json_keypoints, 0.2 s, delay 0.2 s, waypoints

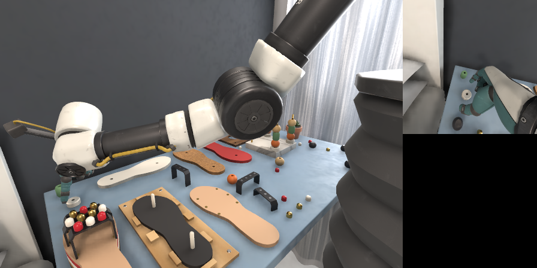R 535 -504 55, 30 5 -95, 16 -99 0, 42, tips 15 8 125, 15 85 125, 6 44 74, -10 40 66, -22 39 59. Base. Camera 318 22 346, -23 -91 -33, -97 26 -4
{"arm": {"points": [498.2, -510.0, 168.9, 529.7, -474.0, 54.6, 539.3, -534.9, 54.7], "thumb": [15.2, 7.8, 124.5], "index": [14.8, 85.2, 125.3], "middle": [6.0, 43.7, 73.9], "ring": [-9.7, 40.4, 66.1], "little": [-21.7, 39.4, 59.1]}, "base": [0.0, 0.0, 0.000]}

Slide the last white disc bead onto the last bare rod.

{"arm": {"points": [496.3, -518.2, 151.6, 528.2, -484.8, 37.5, 537.4, -539.1, 37.4], "thumb": [15.3, 11.7, 124.5], "index": [14.8, 80.2, 125.3], "middle": [5.8, 44.0, 72.8], "ring": [-9.8, 40.2, 65.4], "little": [-21.5, 39.4, 58.8]}, "base": [0.0, 0.0, 0.001]}
